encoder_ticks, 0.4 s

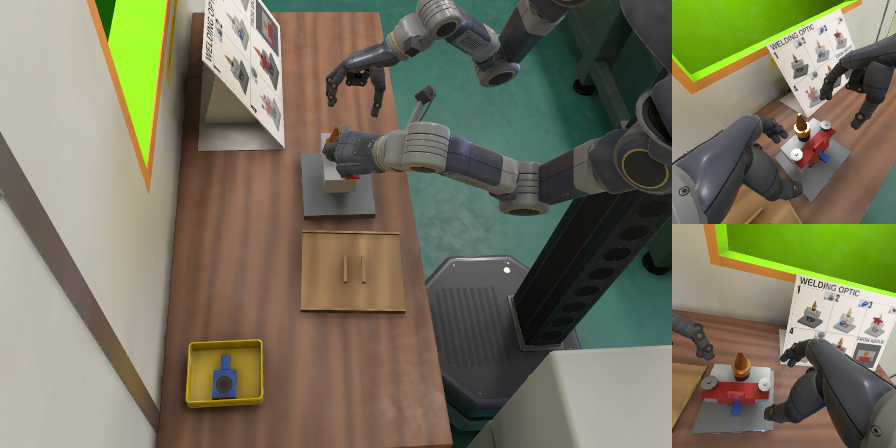R joints 43 22 -57 121 8 -89 50, 475 -135 180, 17 35 -92, 94 -34 4, 73, tips 15 3 125, 24 91 126, 6 90 126, -10 40 62, -22 40 56. L joints -48 34 47 105 7 -98 -12, 477 11 181, -12 -35 -93, -92 38 -2, 69, tips 14 -5 125, 24 -89 126, 6 -90 125, -10 -40 62, -22 -40 56. Torso joints 674. Base. Camera 624 762 1093, -8 -55 -83, -100 7 5
2533,2294,1399,3429,2141,1039,2620,73,15,3,125,24,91,126,6,90,126,-10,40,62,-22,40,56,1499,2432,2578,3242,2127,933,1906,69,14,-5,125,24,-89,126,6,-90,125,-10,-40,62,-22,-40,56,674,0,0,2048

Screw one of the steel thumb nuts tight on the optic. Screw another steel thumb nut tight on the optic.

2663,2300,1376,3515,2224,989,2394,90,15,-5,125,24,99,126,6,99,125,-10,40,64,-22,40,58,1453,2347,2536,3442,2012,897,1945,90,15,6,125,24,-99,125,7,-99,126,-10,-40,65,-22,-40,58,674,0,0,2048
